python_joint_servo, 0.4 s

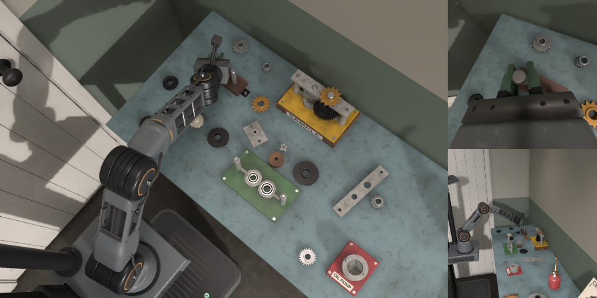R joints -13 36 88 -107 -16 -85, 683 196 90, 67 43 -61, 55 -84 1, 19. Torso joints 429. Base. Camera 287 -322 1251, 16 26 -95, 65 -76 -10
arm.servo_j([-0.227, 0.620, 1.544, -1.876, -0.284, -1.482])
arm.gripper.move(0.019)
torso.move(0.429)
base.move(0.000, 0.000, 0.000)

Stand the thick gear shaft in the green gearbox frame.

arm.servo_j([-0.227, 0.599, 1.537, -1.962, -0.293, -1.392])
arm.gripper.move(0.000)
